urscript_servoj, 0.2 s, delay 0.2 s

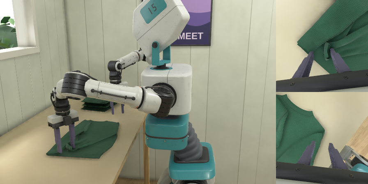R joints 123 55 -115 127 -71 80 -45, 340 -208 893, -4 3 -100, -93 -37 2, 45. L joints 110 27 -119 91 108 -71 21, 496 140 828, 0 -1 -100, -57 -82 0, 56. Torso joints 268. Base. Camera -57 1191 1379, 19 -95 -25, -98 -19 -2
servoj([2.1468, 0.9536, -2.0051, 2.2226, -1.2335, 1.4024, -0.7874]) # right
rq_move(166) # right
servoj([1.9131, 0.4754, -2.0762, 1.5858, 1.8889, -1.2336, 0.3730]) # left
rq_move(143) # left
set_torso([0.268])
set_base([0.000, 0.000, 0.0000])

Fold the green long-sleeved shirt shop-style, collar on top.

servoj([2.1985, 0.9655, -2.0492, 2.2408, -1.2563, 1.4049, -0.5157]) # right
rq_move(199) # right
servoj([1.9300, 0.4958, -2.0552, 1.5726, 1.9010, -1.2811, 0.2703]) # left
rq_move(165) # left
set_torso([0.270])
set_base([0.000, 0.000, -0.0003])
